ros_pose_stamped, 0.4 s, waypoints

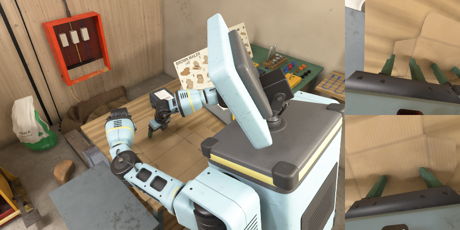R 644 -54 867, 32 0 -95, 0 -100 0, 90. L 662 126 900, 13 -12 -98, 0 -99 12, 40. Base. Camera -104 518 1760, 57 -52 -64, -69 -73 -1
right_pose: {position: {x: 0.6437, y: -0.0537, z: 0.8672}, orientation: {x: -0.987, y: 0.002, z: -0.160, w: 0.001}}
right_gripper: {position: 0.0898}
left_pose: {position: {x: 0.6616, y: 0.1256, z: 0.9004}, orientation: {x: 0.996, y: 0.003, z: 0.064, w: 0.062}}
left_gripper: {position: 0.0401}
base: {forward: 0.0000, left: 0.0000, turn_left: 0.000}

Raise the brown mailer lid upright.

right_pose: {position: {x: 0.6437, y: -0.0537, z: 0.8592}, orientation: {x: -0.988, y: 0.000, z: -0.154, w: 0.004}}
right_gripper: {position: 0.0900}
left_pose: {position: {x: 0.6612, y: 0.1397, z: 0.8764}, orientation: {x: 0.988, y: 0.014, z: 0.091, w: 0.126}}
base: {forward: 0.0001, left: 0.0001, turn_left: 0.001}
